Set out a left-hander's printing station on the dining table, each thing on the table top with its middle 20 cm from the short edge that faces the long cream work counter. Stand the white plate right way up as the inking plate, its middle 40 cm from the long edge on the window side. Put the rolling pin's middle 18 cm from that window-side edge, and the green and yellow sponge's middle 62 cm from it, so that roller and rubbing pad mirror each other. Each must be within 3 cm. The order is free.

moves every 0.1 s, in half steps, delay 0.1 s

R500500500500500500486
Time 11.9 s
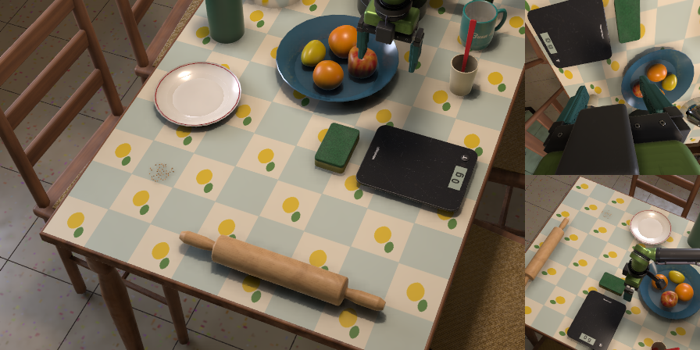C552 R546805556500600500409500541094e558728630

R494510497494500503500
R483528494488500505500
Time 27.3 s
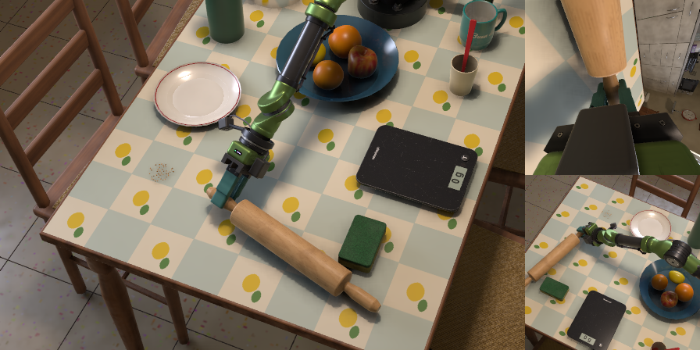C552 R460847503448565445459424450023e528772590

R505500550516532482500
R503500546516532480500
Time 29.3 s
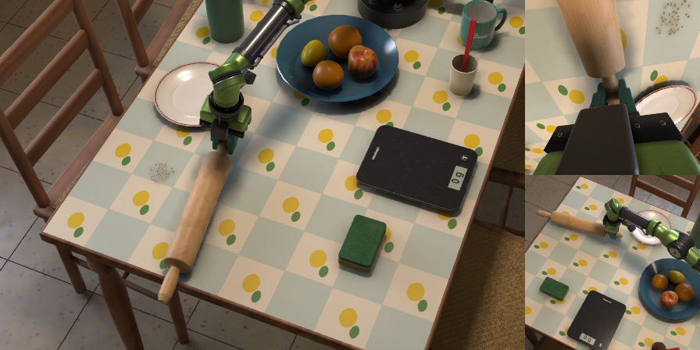C552 R461848541490599508408488536023e516779595

R500504516491534489500
R503504514489534487500
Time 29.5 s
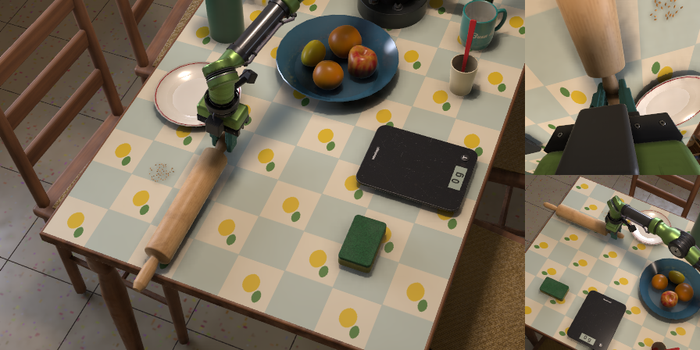C552 R461848543496600506413493549023e515779596

R505508512489534489500
R507510511489536495500
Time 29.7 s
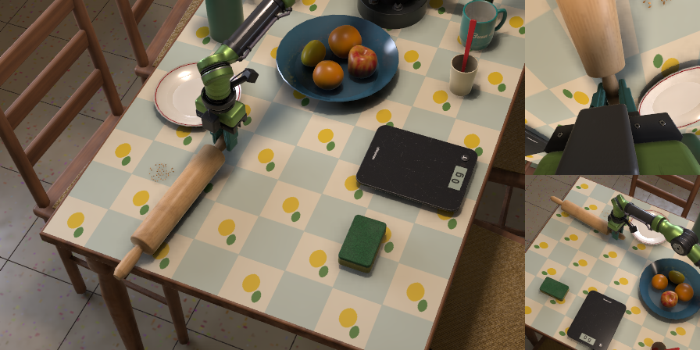C552 R462849544501600502420500560023e513777598

R509512511494536499500
R507508511496532500500
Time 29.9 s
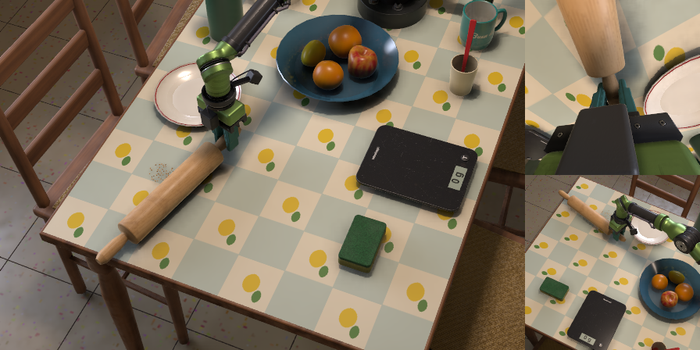C552 R463851545502600498429503570023e513773600

R505506508498524502500
R502502504500516500500
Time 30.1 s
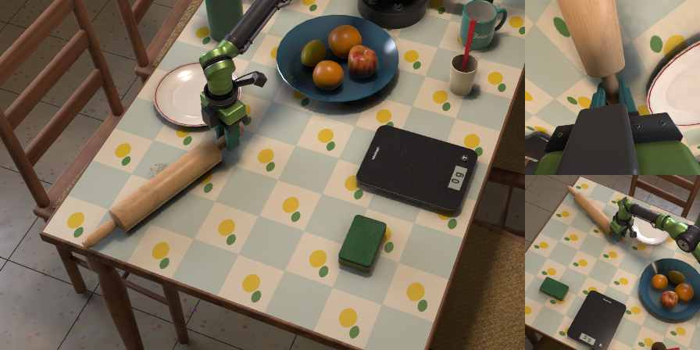C552 R463852546501600496437504578023e514770601

R502500502500508500500
R500502502500504500500
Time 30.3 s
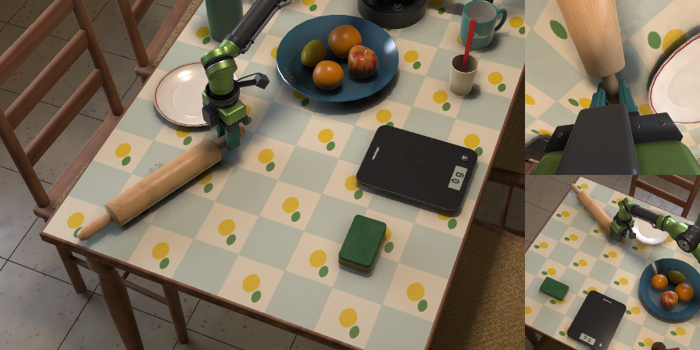C552 R463852546501600496441504580023e514769601

hold
hold
